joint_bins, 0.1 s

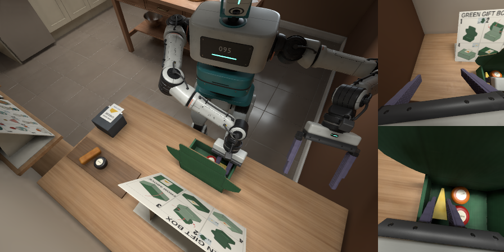R joints 88 -15 -110 68 73 -74 101, 496 118 23, 37 -8 -93, -20 -98 0, 33. L joints 48 88 -32 126 74 -71 39, 484 385 245, 64 0 -76, 0 -100 0, 128. Torso joints 389. Base. Camera 791 117 850, -49 -22 -84, -36 93 -3

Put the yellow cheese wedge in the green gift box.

128 128 128 128 128 128 128 96 128 128 128 128 128 128 128 255 128 128 128 128
